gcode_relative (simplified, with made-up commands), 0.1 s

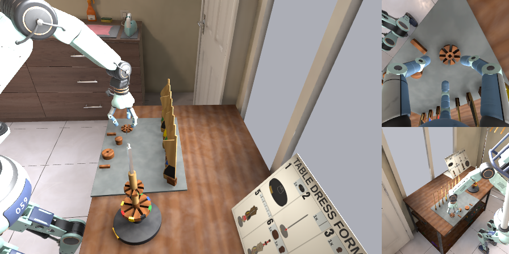R 338 369 66, 1 -2 -100, 91 40 0, 67, tips 0 -42 147, 36 21 147, -36 21 147. Base. Camera 554 -508 717, 8 79 -61, 100 -4 7

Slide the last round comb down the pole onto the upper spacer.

G91 G1 X-0.4 Y1.5 Z-1.2 A0.2 B0.2 C0.6 S67.2
